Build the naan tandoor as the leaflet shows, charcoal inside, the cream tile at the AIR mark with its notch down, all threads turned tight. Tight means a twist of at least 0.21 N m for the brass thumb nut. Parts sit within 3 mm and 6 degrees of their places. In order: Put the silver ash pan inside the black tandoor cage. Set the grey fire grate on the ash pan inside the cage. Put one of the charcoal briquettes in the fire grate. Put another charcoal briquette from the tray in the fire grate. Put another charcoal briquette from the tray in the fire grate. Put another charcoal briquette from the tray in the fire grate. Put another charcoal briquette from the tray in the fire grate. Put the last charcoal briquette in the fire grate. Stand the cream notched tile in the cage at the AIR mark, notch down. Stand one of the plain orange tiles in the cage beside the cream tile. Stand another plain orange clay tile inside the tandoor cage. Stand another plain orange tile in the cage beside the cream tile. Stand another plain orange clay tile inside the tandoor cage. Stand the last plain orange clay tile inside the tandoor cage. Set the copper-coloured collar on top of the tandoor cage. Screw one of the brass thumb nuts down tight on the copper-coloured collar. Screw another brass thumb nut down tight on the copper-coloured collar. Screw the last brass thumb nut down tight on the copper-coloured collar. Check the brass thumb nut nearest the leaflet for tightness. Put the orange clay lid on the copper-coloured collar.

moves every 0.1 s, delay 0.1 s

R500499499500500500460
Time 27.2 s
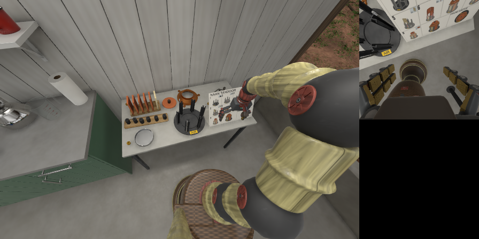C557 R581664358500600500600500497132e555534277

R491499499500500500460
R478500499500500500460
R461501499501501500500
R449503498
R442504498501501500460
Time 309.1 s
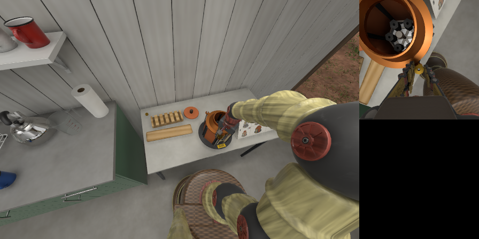C557 R564678334502600501554499416027e548533262

R499499500502556501500
R500499500502557501500
R500499500502557501500
R500499500502557501500
R500499500502556501500
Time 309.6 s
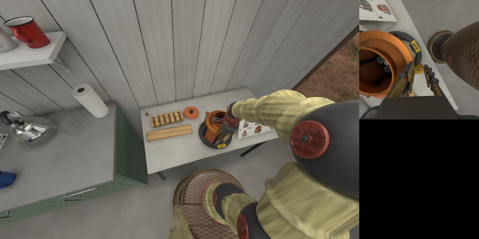C557 R564678334502600500461501408027e549534263

R501499500502556500500
R501499500502556500500
R501499500502557500500
R501499499502553500500
R501499499502535500500
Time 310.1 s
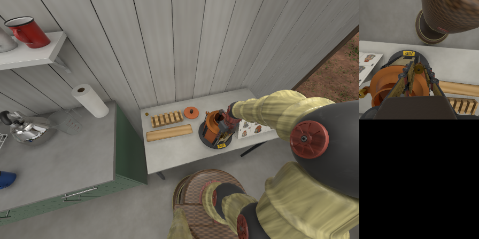C557 R564678334501600500402501480027e549534263

hold
hold
hold
R501499499500498499510
R501499499500493499509
R501499499500476499500
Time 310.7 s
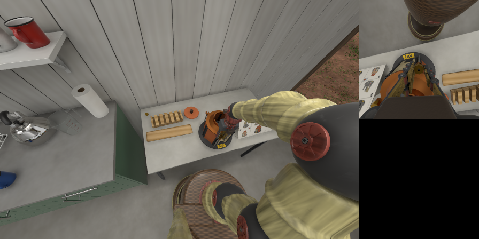C557 R564678334501600501400502491027e549534262

R501499499499457499500
R501499499499446499500
R501499500499444499500
R500499499499444500500
R500498499499443500500
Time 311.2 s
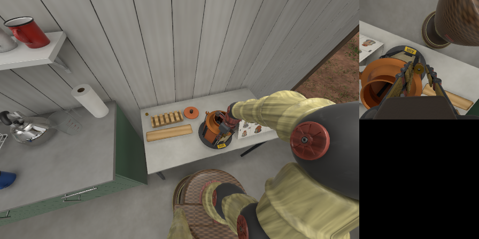C557 R564678334502600501436502424036e549534262

R500498499499443499500
R501498499499443499500
R500499499499444500500
R500499499499444500500
R501499499499444499500
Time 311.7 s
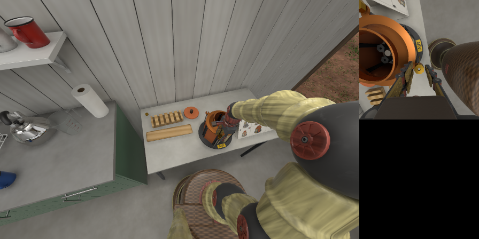C557 R564678334501600501528500404036e549533262

R501498499499443499500
R500498499499443500500
R500499499499444500500
R501499499499444500500
R501499499499443499500
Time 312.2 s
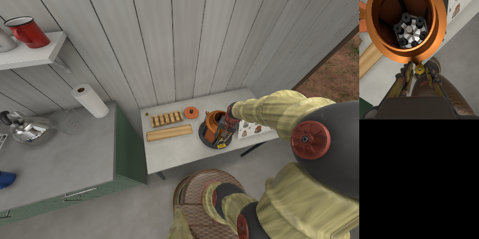C557 R564678334502600501595499470036e549533262

R501499499499443499500
R500499498499444499500
R500499499499444500500
R500498499499443500500
R501499499499443500500
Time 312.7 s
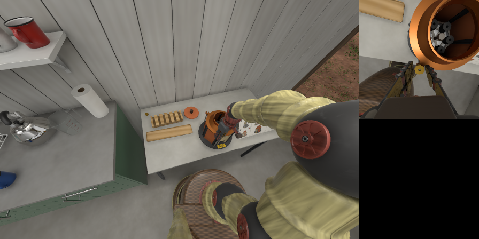C557 R564678334502600501578498563036e549533263

R501499499500444499500
R501499499500444499500
R501498499499443499500
R501498498499443499500
R501499499499444500500
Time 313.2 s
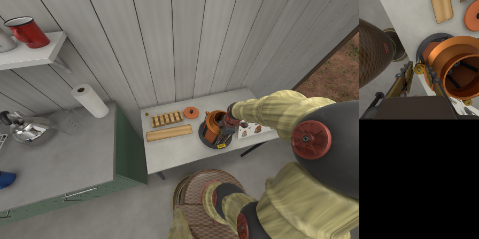C557 R564678334502600501491499600036e549533263

R500499499499444500500
R500499499499447499482
R501498499500467499500
R501498499500492500500
R501499499501523501500
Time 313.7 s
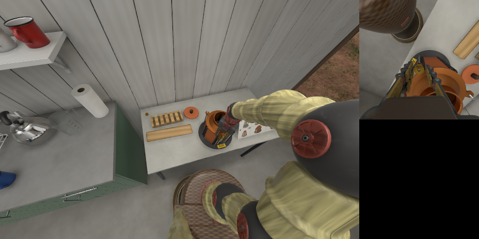C557 R564678333502600501424501565036e549533262

R500499499501545501500
R500499499501557501500
R500498499501559501500
R500498499501559501500
R500498499501559501500
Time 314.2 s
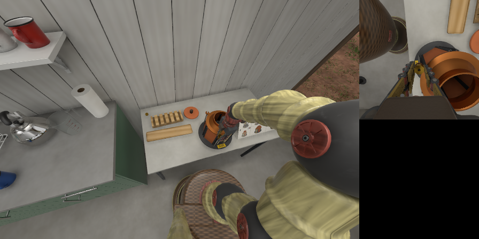C557 R564678333502600501495499600027e549533262

R500498499501559501500
R500498499502559501500
R500498499502559500500
R500498499502559500500
R500498499502559500500
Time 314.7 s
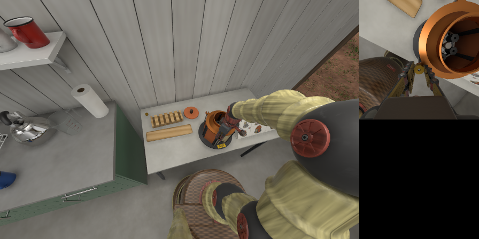C557 R564678334502600500582498557027e549533263

R499498499502559500500
R499498499502559501500
R499499499502559501500
R500499499502559501500
R500499499501556501500
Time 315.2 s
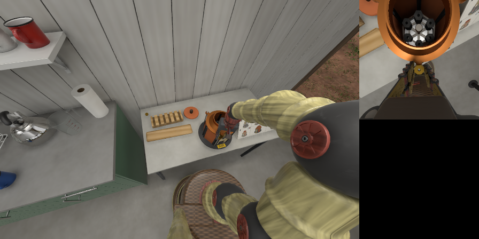C557 R564678334502600501591499459027e548533262

R499499499501543501500
R499499499501528501500
R499498499501519501500
R499499499501517501500
R499499499501517500500
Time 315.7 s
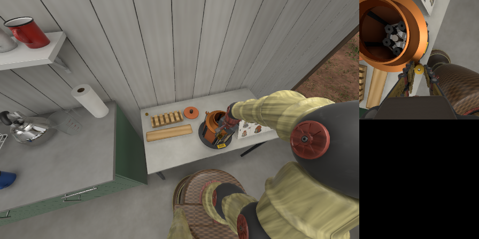C557 R564678334502600501552500415027e548533262

R499499499501517500500
R499498499501517501500
R499498499501517501500
R499498499501517501500
R499498499501517501500
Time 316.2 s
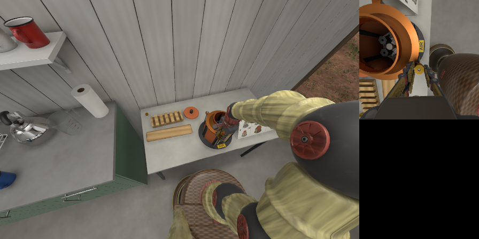C557 R564678333502600501525500403027e548533262

R499498499501517501500
R499498499501517501500
R499498499501517500500
R499498499501517500500
R499498499501517501500
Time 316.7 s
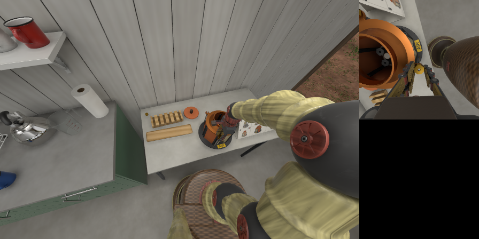C557 R564678333502600501495501400027e548534262

R499498499501517501500
R499498499501517501500
R499498499501517500500
R499498499501517500500
R499498499501517500500
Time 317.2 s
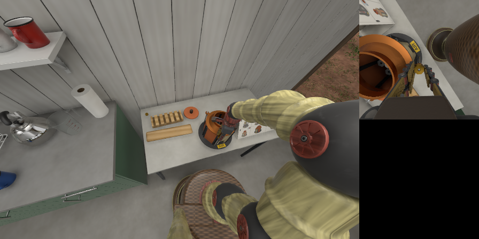C557 R564678333502600500465501406027e548534263

R499498499501517500500
R499498499502517500500
R499498499502517500500
R499498499501516500500
R499498499501510500500
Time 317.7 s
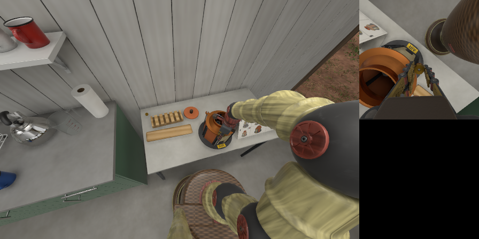C557 R564678334502600501439502421027e548534262

hold
hold
R499498499501506500500
R499498499501512500500
R499498499501516501500
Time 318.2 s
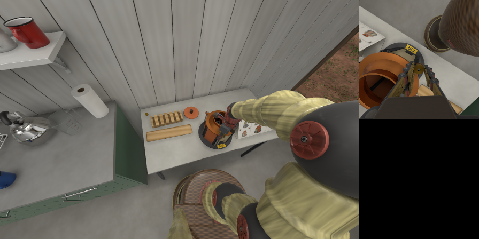C557 R564678333502600501431502428027e548534262

R499498499501516501500
R499498499501516500500
R500498499501516500500
R500499499500499500500
hold
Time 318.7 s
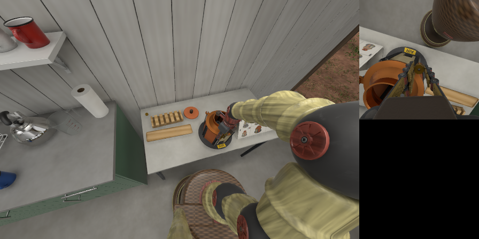C557 R564678334502600501415502448027e549534262

hold
hold
hold
R500499499500505500500
R500499499500509500500
R500499499500509500500
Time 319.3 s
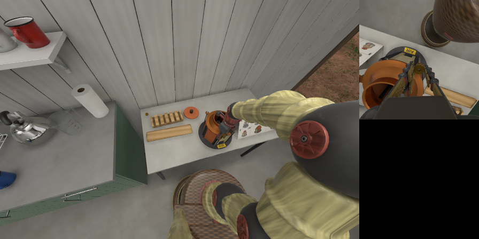C557 R564678334502600501417502445027e549534263

hold
hold
hold
R500499498501501500511
hold
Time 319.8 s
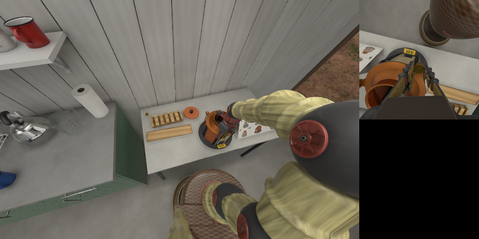C557 R564678334502600501414502449027e549534262

hold
hold
hold
R501498500500501500500
R501498500
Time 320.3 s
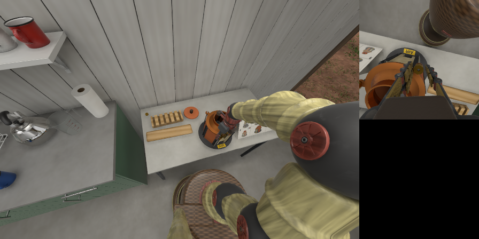C557 R564678334502600501414502450038e549534262

hold
hold
hold
R500486499
R500472499500500500506
R500455499
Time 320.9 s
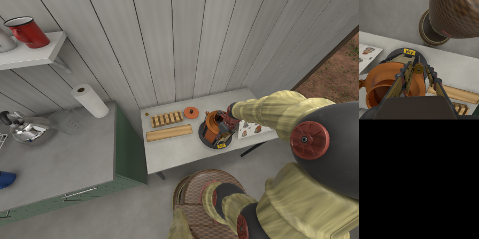C557 R564675333502600501413502450038e548532258

R498448500500499500500
R486451508500493500500
R471463516499486500500
R458482523499481500500
R451497527499480500500
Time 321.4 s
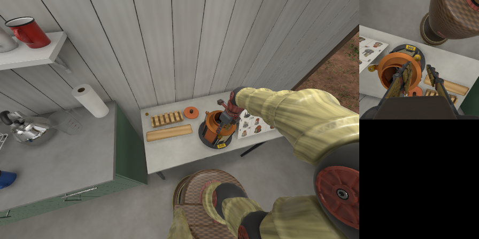C557 R556654338502600501420502440044e546530251

R449508527499479501500
R451512526500479501500
R454514524500479501500
R455515523500479501500
R456515522500479502500
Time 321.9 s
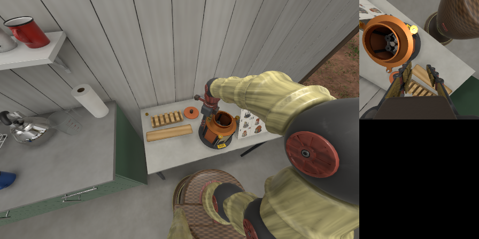C557 R533659351503600501446502416044e542532266

R458516522500479502500
R459515522501479502500
R460515521501479501500
R460514520500479501500
R460514520500478501500
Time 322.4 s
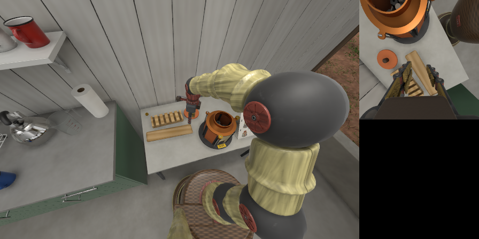C557 R512667362502600501480501402044e535537282

R461514521500478501500
R462514520500479501500
R462514520500479501500
R462514520501479501500
R462514520501479501500
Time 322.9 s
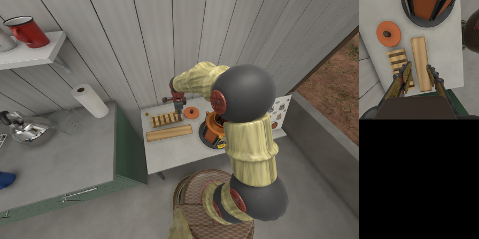C557 R493674373501600500516500401044e525544295

R461514520500479501500
R461514520500479501500
R461513521500479501500
R462513520501479501500
R462513520501479501500
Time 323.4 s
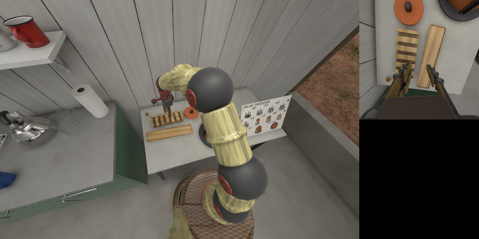C557 R473681383501600500550500414044e513555307

R461514521501479501500
R460513522500479501500
R459515522500479500500
R458515522500479501500
R457517522501480501500
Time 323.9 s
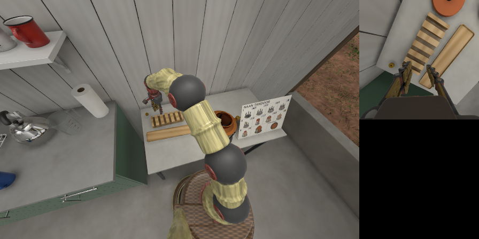C557 R453689395501600500578499438044e501570318

R457518523501480501500
R457522523501479501500
R457527523500479501500
R461533521500481501500
R468537517501483501500
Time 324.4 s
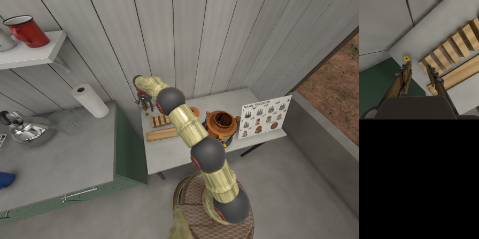C557 R431701407501600499595499469044e487595328

R481535510501488501500
R492528503501493501500
R500515500501497501500
hold
hold
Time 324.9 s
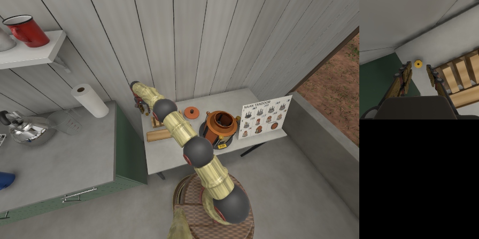C557 R424715410501600500599499484044e484608331

hold
hold
R500509500501499500500
R499518501
R500524500
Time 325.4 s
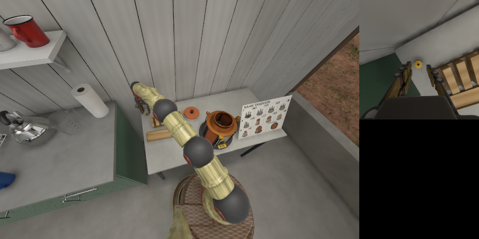C557 R423717411500600500599500485044e483611332

R500520500
R501511499
R502503498
hold
R502497498500499501474
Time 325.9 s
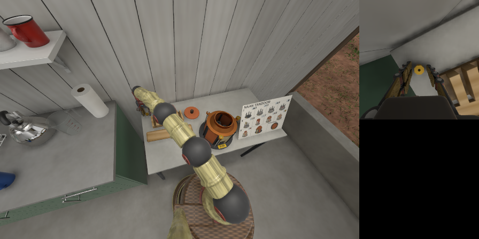C557 R423725411500600501599500485044e483615332

hold
R501498499500500500500
hold
hold
hold
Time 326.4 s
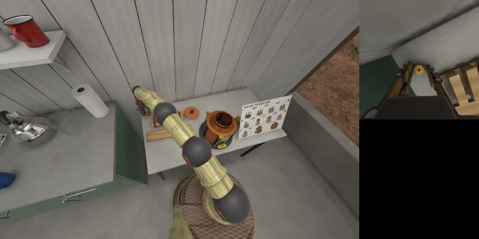C557 R423725411500600500599500486033e483616332

hold
hold
hold
hold
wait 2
R502496498
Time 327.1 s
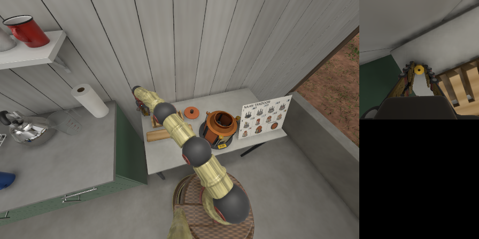C557 R423725411500600500599500486027e483616332

hold
hold
hold
hold
hold
R502485498500499500500
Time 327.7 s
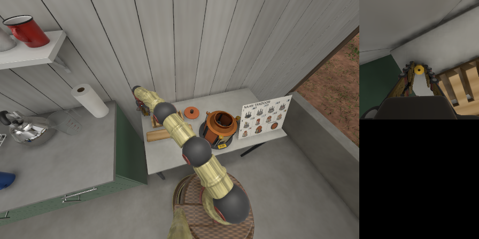C557 R423724411500600500599500486027e483615332

R505472497500497500500
R515459496500492501500
R528457492500488500500
R539458491500485500500
R546462489499483499500
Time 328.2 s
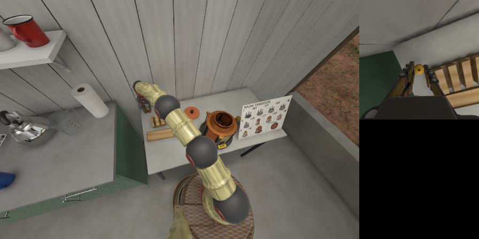C557 R433708409499600501600501501027e489595329

R550468488499481499500
R552471488499480499500
R552474488499480499500
R552476488499480499500
R552478488500480499500
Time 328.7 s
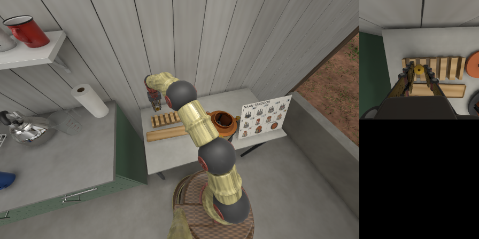C557 R457694404499600500594500534027e504574323

R551478489500480499500
R550478489499480499500
R549479489499480499500
R549480489499480499500
R549480489500479499500
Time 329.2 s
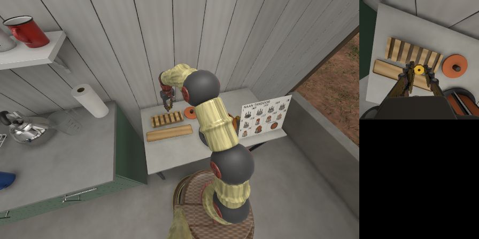C557 R482685398500600500577500564027e517560315

R549479489500479500500
R549478489499480500500
R550478489499480499500
R550479489500480499500
R551479488500480499500
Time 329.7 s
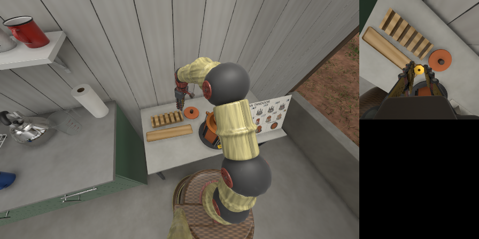C557 R506675393499600500549500587027e530550306

R552478488499480499500
R554478488499480499500
R555480488499480499500
R556483488500481499500
R556486488500482499500
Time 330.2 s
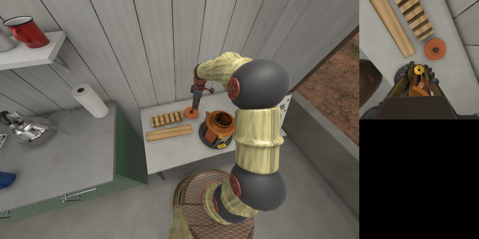C557 R532666388499600500517500599027e541543297

R554497488500484499500
R548508489499486499500
R531519493500490499500
R514521497500494499500
R503515498
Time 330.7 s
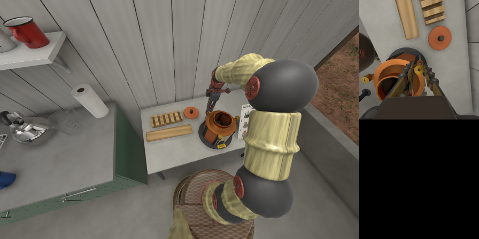C557 R550671384500600500496500600027e547543297

hold
hold
R501498499
hold
hold
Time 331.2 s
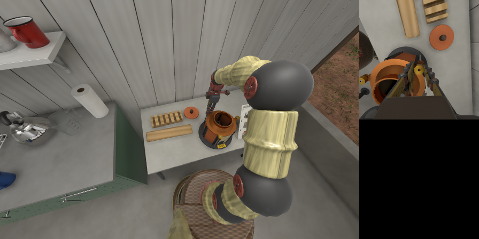C557 R551672384501600500496500600027e548544297

hold
R500499500
hold
hold
R501499499
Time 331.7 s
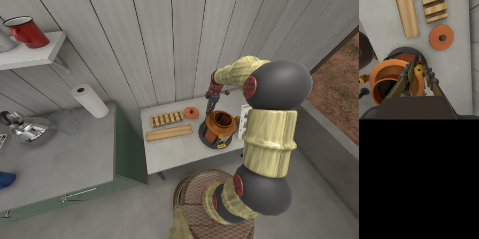C557 R550673384501600500496500600027e548544298

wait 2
R501499500
R500501501
R500502501
R500503500
R501503499
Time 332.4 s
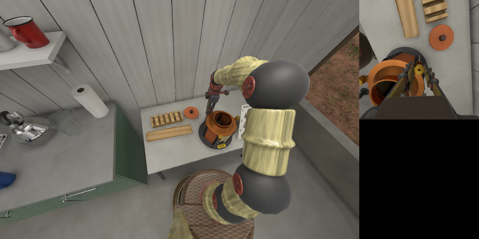C557 R550674385501600500496500600027e548545299

R501503499
R501503499
R501503499
R501503499
R501503499
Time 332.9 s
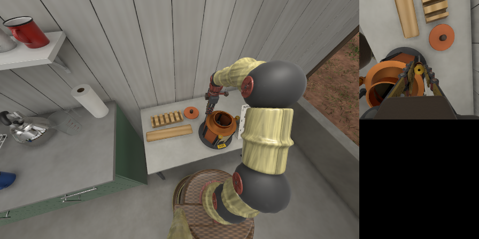C557 R550677385501600500496500600027e548545300

R501502499
hold
hold
R501501499500522500500
R501501499500545500500
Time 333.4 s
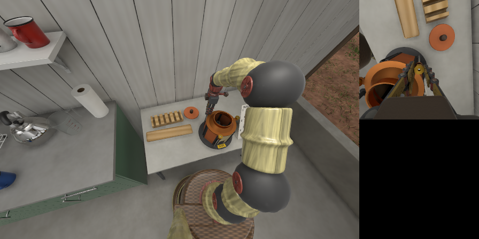C557 R550677385501600500505500600027e548546301

R501501499501558500500
R501501498501560500500
R501500498501560500500
R501500498501560500500
R501500499501560500500
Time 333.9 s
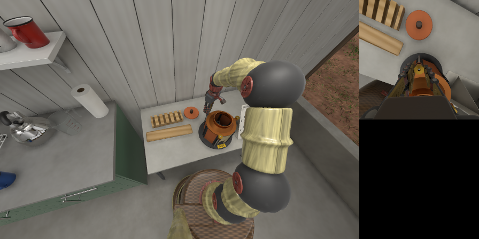C557 R550677385500600500587500549027e548546300

R501500499500560500500
R501500499500560500500
R501500499501560500500
R501500499501560500500
R501500499501560500500
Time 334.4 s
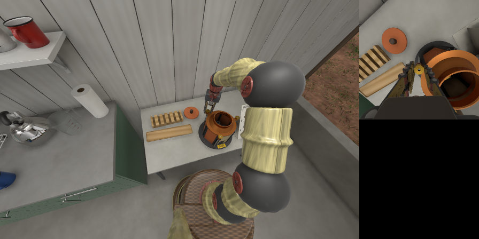C557 R550677385500600500587500451027e548546300

R501501499500560500500
R501501499500560500500
R501501499500560500500
R501501499500560500500
R501501499501560499500
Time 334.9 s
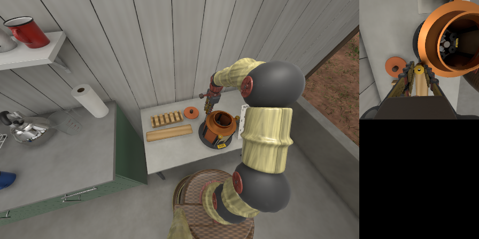C557 R551677385500600500503500400027e548546301

R501501499501560499500
R501501499500560500500
R501501499501560500500
R501501499501560500500
R501501499501556500500
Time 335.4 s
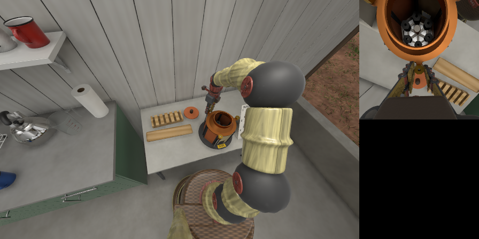C557 R551677385500600500416500446027e548546301

R501500499500537500500
R501500499500516500500
hold
hold
R501498499
hold
